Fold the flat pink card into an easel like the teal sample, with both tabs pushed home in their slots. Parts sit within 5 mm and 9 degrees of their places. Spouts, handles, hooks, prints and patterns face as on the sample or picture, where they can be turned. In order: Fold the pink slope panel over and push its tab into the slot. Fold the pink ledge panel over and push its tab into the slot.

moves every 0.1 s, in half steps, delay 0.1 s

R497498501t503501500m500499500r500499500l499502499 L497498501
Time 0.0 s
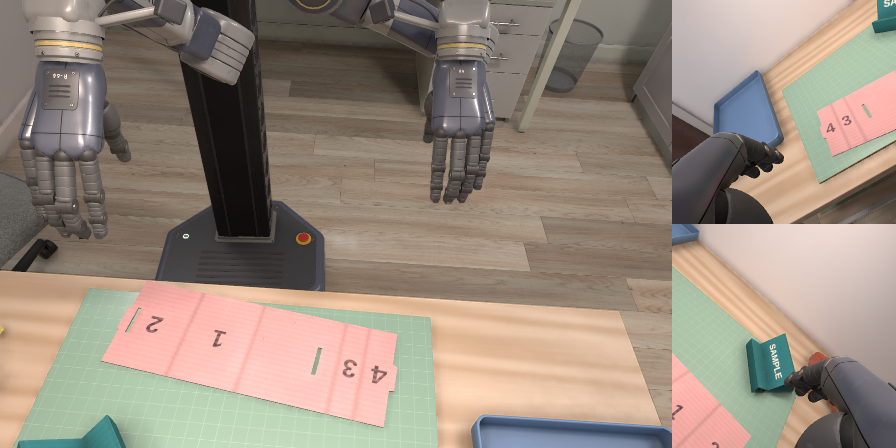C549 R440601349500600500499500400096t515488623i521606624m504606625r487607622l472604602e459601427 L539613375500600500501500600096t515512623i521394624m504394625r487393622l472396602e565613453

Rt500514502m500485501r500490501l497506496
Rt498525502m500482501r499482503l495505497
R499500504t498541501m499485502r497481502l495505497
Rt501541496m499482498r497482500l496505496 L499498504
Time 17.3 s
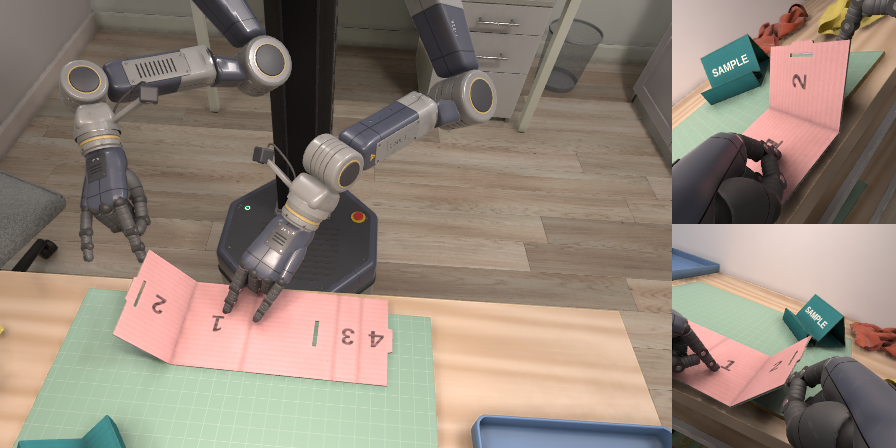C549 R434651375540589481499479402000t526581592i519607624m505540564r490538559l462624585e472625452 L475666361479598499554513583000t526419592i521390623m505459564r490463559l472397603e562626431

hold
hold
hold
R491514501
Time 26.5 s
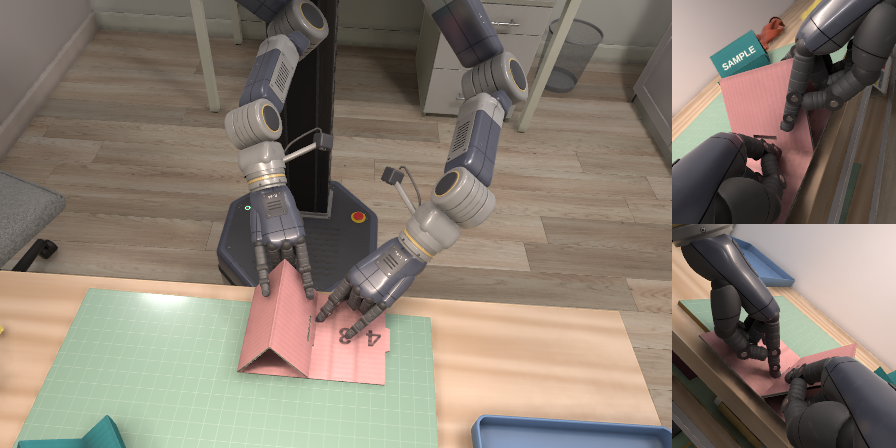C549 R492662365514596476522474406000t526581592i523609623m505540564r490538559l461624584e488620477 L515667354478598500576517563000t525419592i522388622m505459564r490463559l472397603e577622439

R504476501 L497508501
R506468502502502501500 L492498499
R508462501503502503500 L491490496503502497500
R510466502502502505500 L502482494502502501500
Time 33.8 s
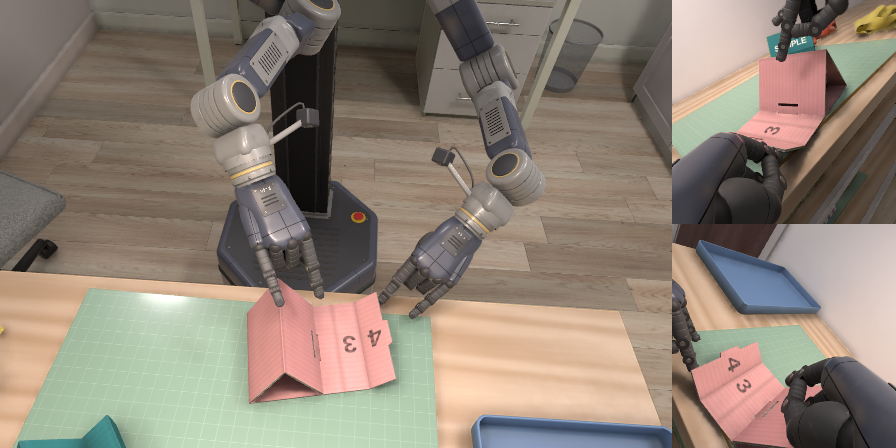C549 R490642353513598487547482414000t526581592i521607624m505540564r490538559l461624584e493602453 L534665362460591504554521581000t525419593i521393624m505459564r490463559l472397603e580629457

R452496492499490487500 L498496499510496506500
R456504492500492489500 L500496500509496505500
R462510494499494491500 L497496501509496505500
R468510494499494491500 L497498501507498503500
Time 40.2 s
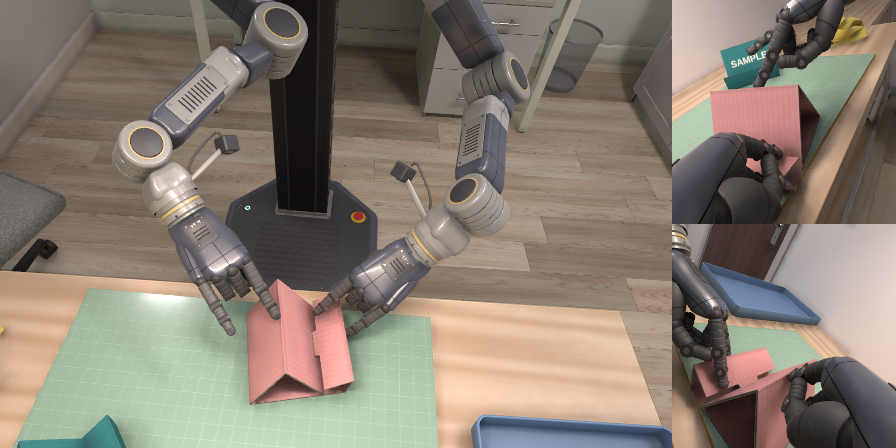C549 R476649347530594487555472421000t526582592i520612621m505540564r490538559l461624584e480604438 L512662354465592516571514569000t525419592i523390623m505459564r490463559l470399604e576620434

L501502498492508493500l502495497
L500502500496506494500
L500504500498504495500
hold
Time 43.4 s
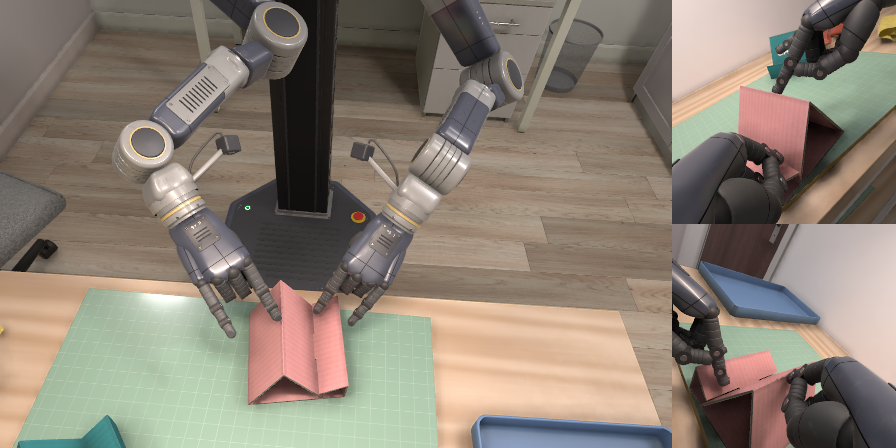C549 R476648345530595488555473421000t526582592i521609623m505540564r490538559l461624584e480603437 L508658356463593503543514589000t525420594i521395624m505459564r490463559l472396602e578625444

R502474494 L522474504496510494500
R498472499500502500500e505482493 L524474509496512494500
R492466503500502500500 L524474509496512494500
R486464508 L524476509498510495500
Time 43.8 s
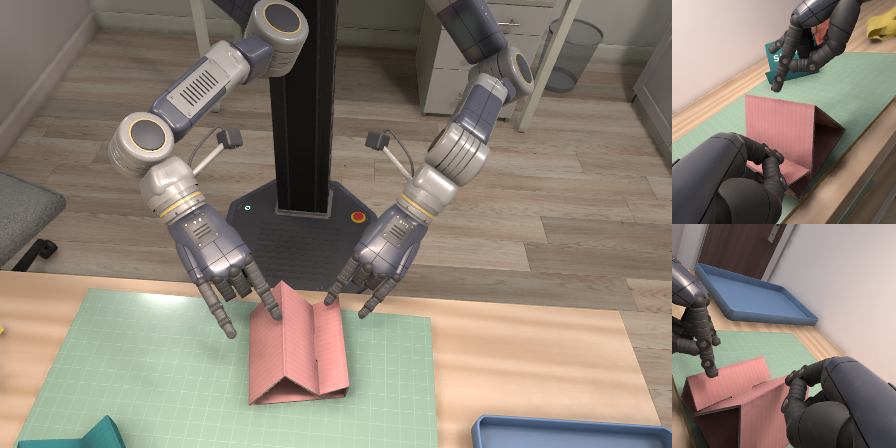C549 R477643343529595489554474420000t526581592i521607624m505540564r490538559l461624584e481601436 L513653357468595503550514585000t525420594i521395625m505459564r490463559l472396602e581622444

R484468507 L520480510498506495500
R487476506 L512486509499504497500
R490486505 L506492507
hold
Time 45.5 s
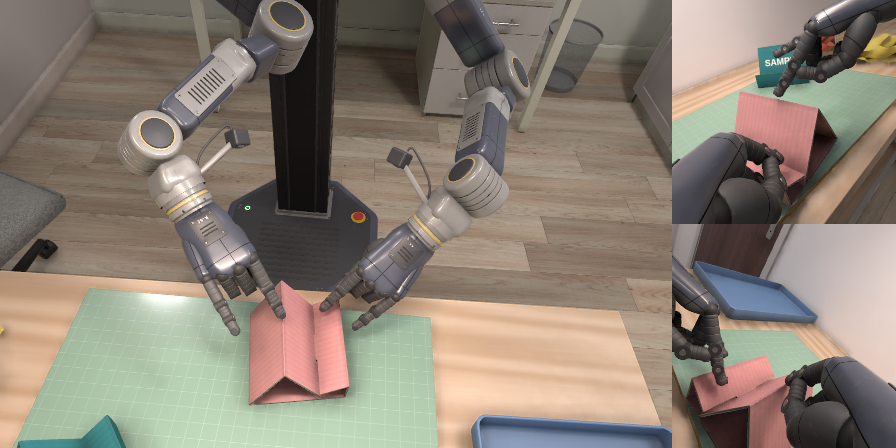C549 R478646345528595488553475419000t526581592i521607624m505540564r490538559l461624584e482601438 L511657355453587515553514584000t525420594i521395625m505459564r490463559l472396602e578622440

R493518506 L489514500
R493520508 L491514501
R493520506 L494510500500502500500
R498520506 L496506499498508499500
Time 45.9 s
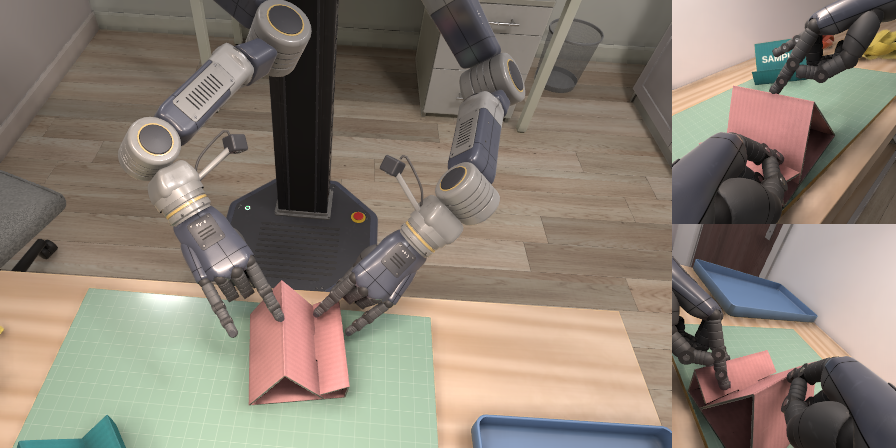C549 R477649346529595487552473419000t526581592i521611622m505540564r490538559l461624584e482603439 L509660354453587515553514584000t525420594i521395625m505459564r490463559l472396602e576623440

R502516505 L503502493499518497500
R505516504 L506502490499530497500
R507516503 L506500485497536497500
R509516504 L502500484497540497500
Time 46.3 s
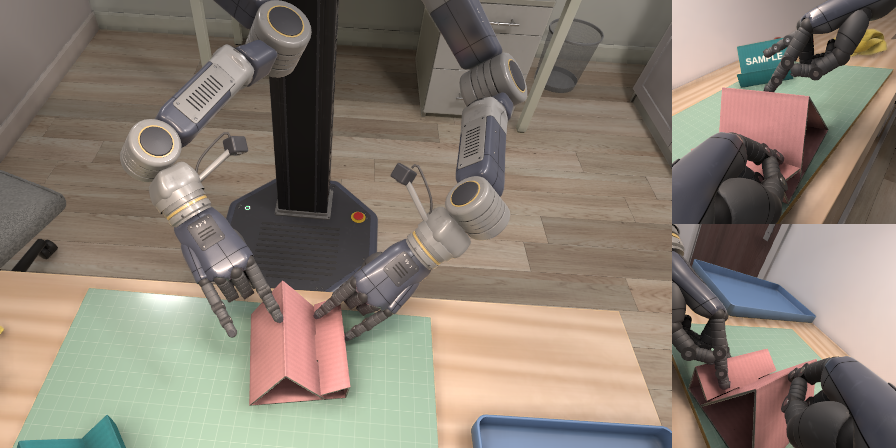C549 R477649346530594486551472419000t526582592i520613621m505540564r490538559l461624584e481604439 L511661353457588521565514575000t525420594i521395624m505459564r490463559l470398603e575621435

L499500485497542497500
R509516505 L498498484497540497500i500499500
L494498487499536497500
L490500492499530497500
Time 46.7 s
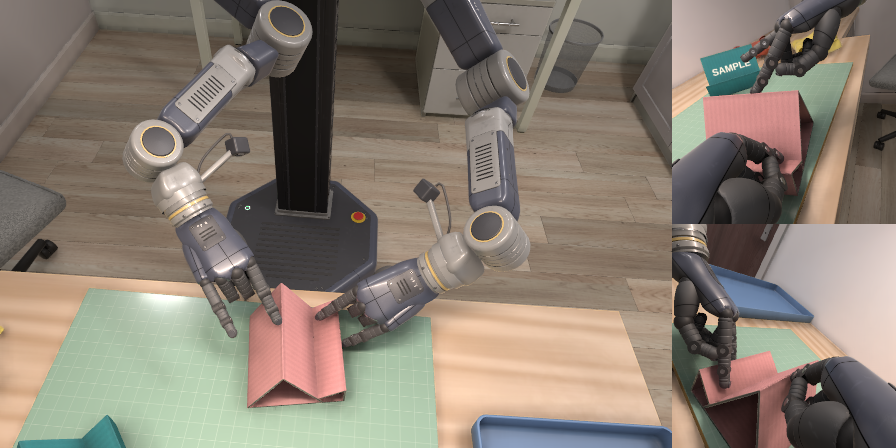C549 R478649346530594485550471419000t526582592i517613621m505540564r490538559l461624584e482604440 L514661349466590528582514555000t525420593i521394624m505459564r490463559l470404606e569613422

L486500497500520500500
hold
R510516506507494505500
hold
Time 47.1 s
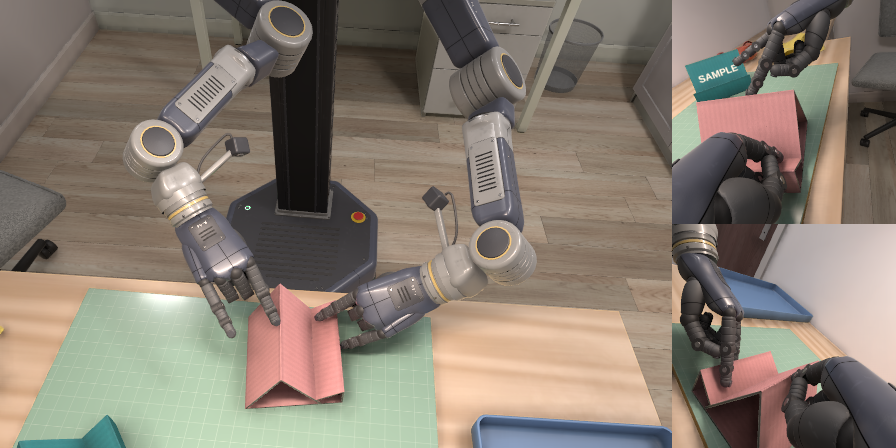C549 R477649346530594485550471418000t526582591i516613621m505540564r490538559l461624584e482605440 L515660347468590530586515548000t525419592i521393624m505459564r490463559l471406607e565608416

L484502507501506498500
R509514505 L486502509501500498500
R507514505 L485502511503492499500
R505514504 L485500516503484499500e527520530
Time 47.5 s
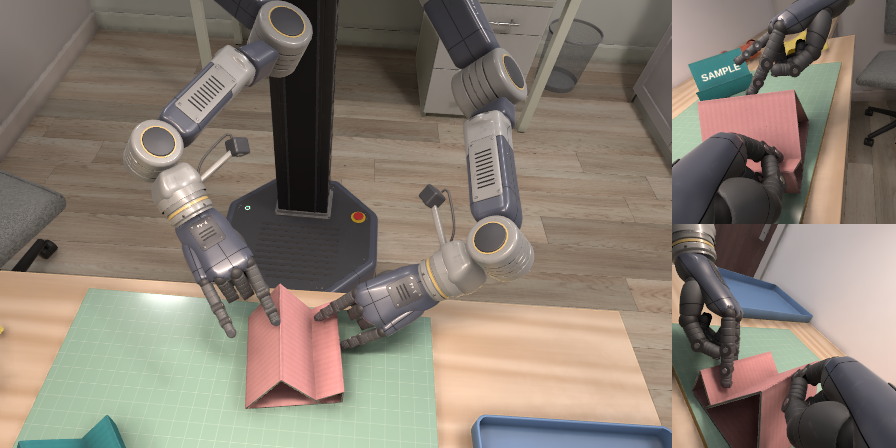C549 R477649345530594484550471418000t526582591i516613621m505540564r490538559l461624584e482605440 L514661348467590528585514551000t525419592i521393624m505459564r490463559l470405607e566609418

R502512505 L484500520501476498500e535526543
R502512505 L486498518500472500500e531530548
R500510504507496505500 L489496517498470499500e526528549
R500508504 L491496518499468497500
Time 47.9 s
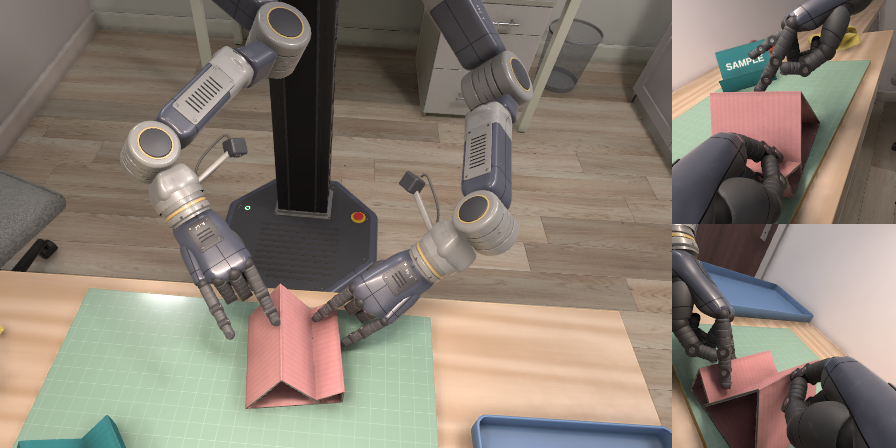C549 R477649345530594485551471419000t526582591i519614621m505540564r490538559l461624584e481605439 L512661351463590521572514568000t525419592i521393624m505459564r490463559l471397603e573616428

R499508502 L492496514498470499500
R499506502505498504500 L496494509498480499500
R502502501 L502492505497490497500
R503498497 L506488502
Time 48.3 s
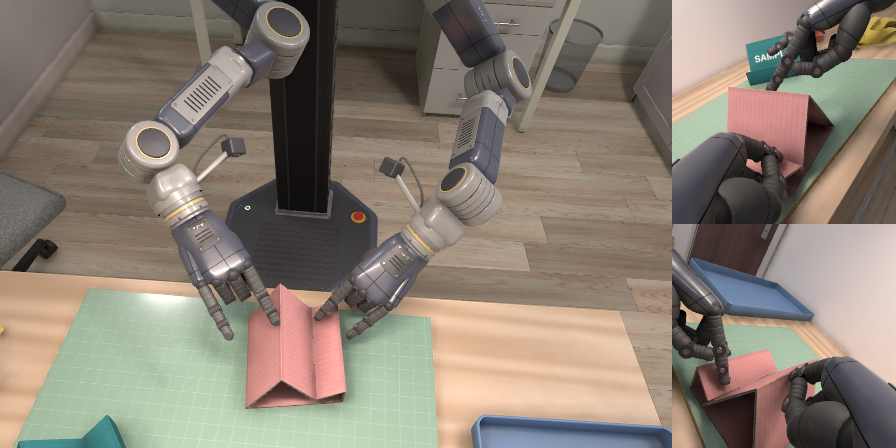C549 R476649345530594486551472419000t526582591i520613621m505540564r490538559l461624584e481604439 L511660353461591513558514580000t525419592i521393624m505459564r490463559l472396602e577620437

R503492493 L507482503498500495500
R504486491503500503500e499482487 L511476504494500493500
R504480491 L513476505495500492500
R500474496 L516474508495500492500
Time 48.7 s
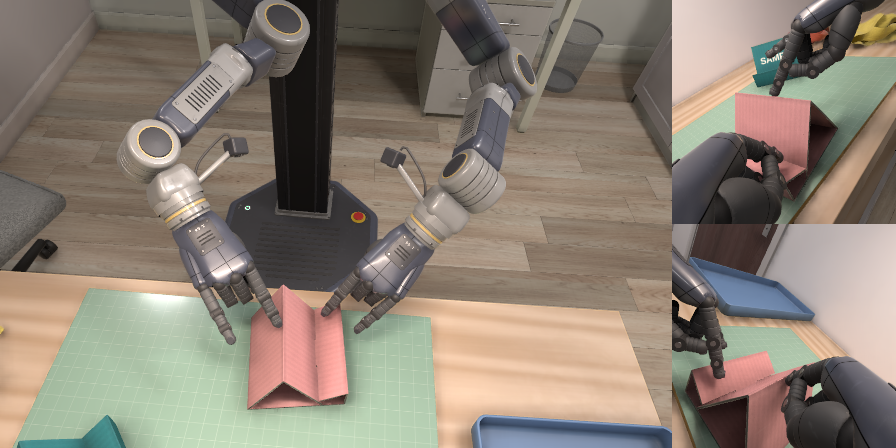C549 R478647343528595488551474418000t526581592i521608623m505540564r490538559l461624584e481602437 L513656353464593509558514580000t525419592i521393624m505459564r490463559l472396602e580620438

R496470500500502500500 L519474512495500492500
R490466505 L521474512494500493500
R486464508 L521474512496500494500e518488509
R484468507 L517480511e517488506
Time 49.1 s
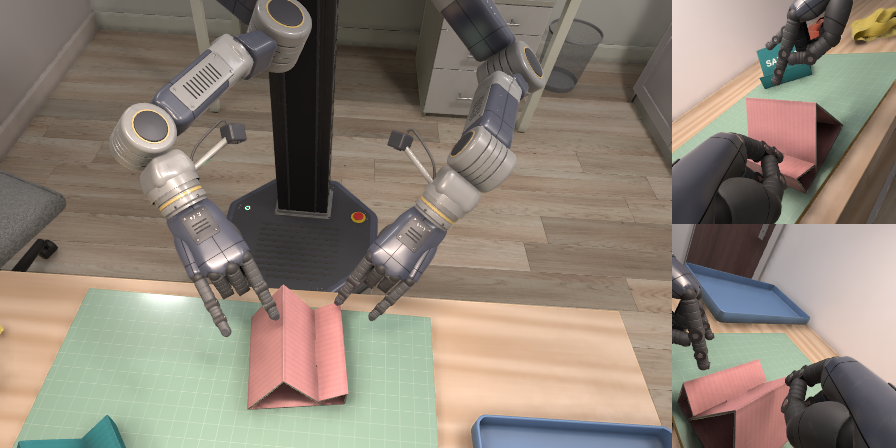C549 R476640343528595487551474418000t526581592i521607624m505540564r490538559l461624584e482600436 L518650355469595505558514580000t525419592i521393624m505459564r490463559l472396602e583618440

R488476504 L512488509499500497500
R492488503 L504494506
hold
hold
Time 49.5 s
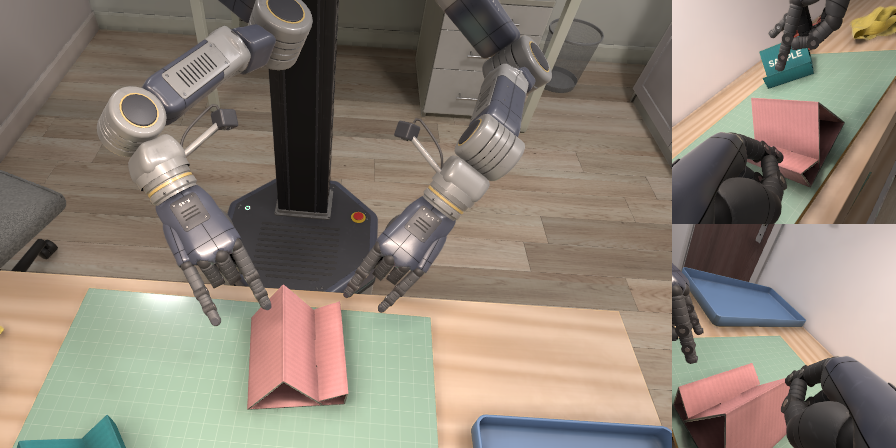C549 R474636343528595487551474418000t526581592i521607624m505540564r490538559l461624584e482598435 L521648356471596505559514580000t525419592i521393624m505459564r490463559l472396602e586616442

R493492506t497485515i500484503m500498517r500497516l504487513 L504490506t497515514i500515503m500502517r500503516l500516506
R487484512t492439532i500481502m500525554r498519552l511468524 L512482513t492560532i500518502m499476554r499481552l500510505
R478474517t490421529i500495500m499552558r497555560l509479517 L522472521t490580529i500505500m499448557r498445560l500502501
R474468522t493432514i500513498m499564536r498569539l505496503 L529464526t493569514i500489498m499436536r498430539l500491496
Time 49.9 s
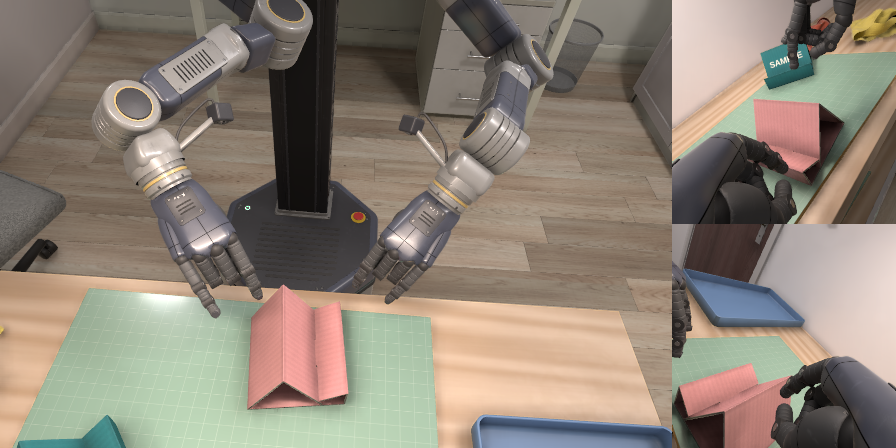C549 R473634345528595487551474418009t521546619i521591626m505548605r489542599l469603603e482598435 L523646357471596505559514580009t520454619i521409626m505452605r489458599l472406607e587616443

R470464523t497459500m499544509r500544510l502505497e502484494 L532460527t497541500i500488499m499456509l500491495
R470466523t499481497m500520500r500518499 L530460527t499519497i500493499m500480500
R476474519r500509499 L524470522i500497499r500494499l500498499
R484482513 L513480516l501500501
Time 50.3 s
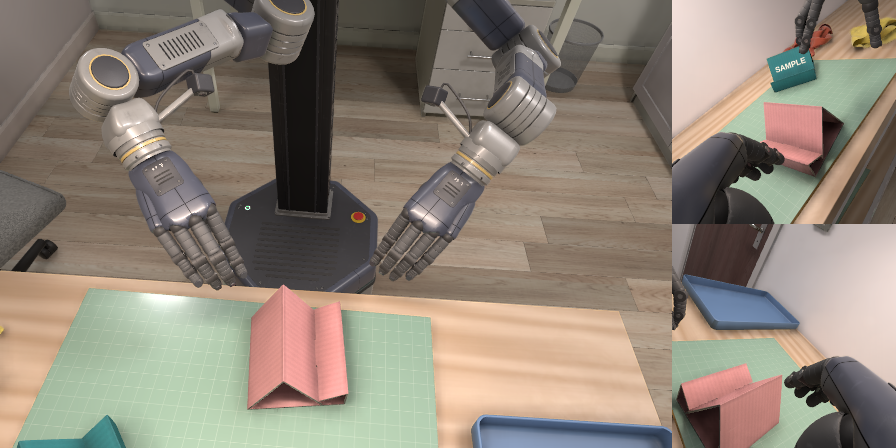C549 R467627349528595487551474418096t516490624i521606624m504605626r488602622l472605602e483595435 L530638363471596504558514580096t515511623i521396625m504395626r488396622l472397602e591615448

R491490507 L506488507
Lr500499500l500499500
L499498502
hold
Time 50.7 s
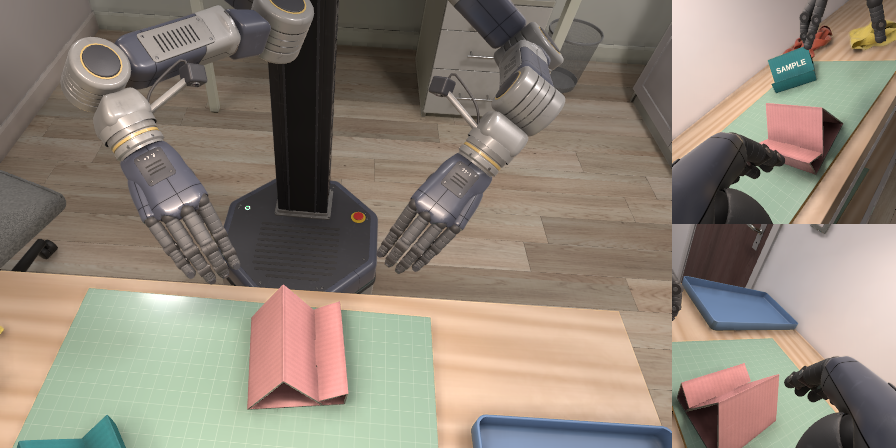C549 R465625350528595487551474418096t515488623i521606624m504606626r488607622l472605602e483594434 L532636364471596505559514580096t515513623i521397625m504394626r488393622l472397603e592614449

hold
hold
hold
hold
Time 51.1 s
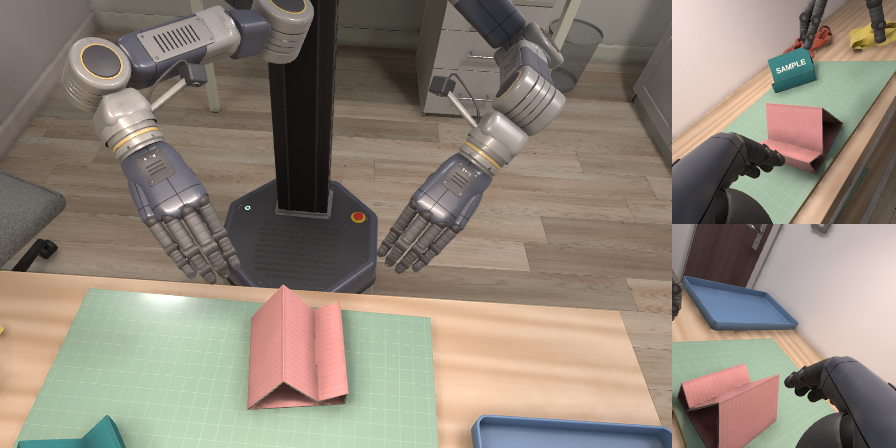C549 R465625350528595487551474418096t515488623i521606624m504606626r488607622l472605602e483594434 L532636364471596505559514580096t515513623i521397625m504394626r488393622l472395602e592614449

hold
hold
hold
hold
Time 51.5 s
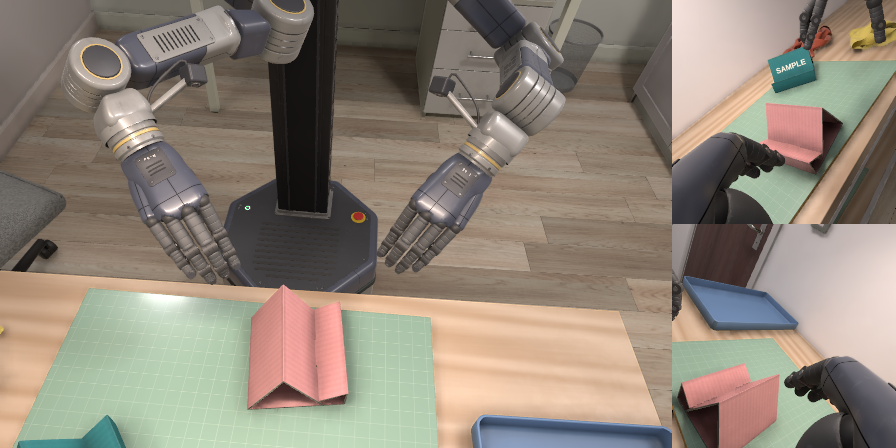C549 R465625350528595487551474418096t515488623i521606624m504606626r488607622l472605602e483594434 L532636364471596505559514580096t515513623i521397625m504394626r488393622l472395602e592614449

done
